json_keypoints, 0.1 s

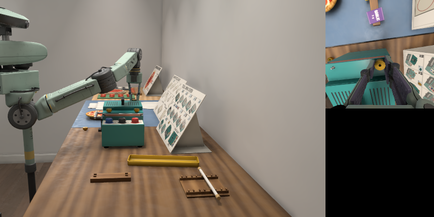R 467 564 174, 0 -1 -100, 94 35 0, 24. Base. Camera 1209 -1002 473, -34 92 -20, 94 35 2
{"arm": {"points": [466.6, 564.4, 294.1, 446.4, 555.9, 174.1, 487.6, 571.4, 174.1]}, "base": [0.0, 0.0, 0.000]}

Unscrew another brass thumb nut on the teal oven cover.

{"arm": {"points": [466.4, 565.1, 295.1, 454.7, 549.8, 175.0, 478.5, 581.5, 175.2]}, "base": [0.1, 0.1, 0.000]}
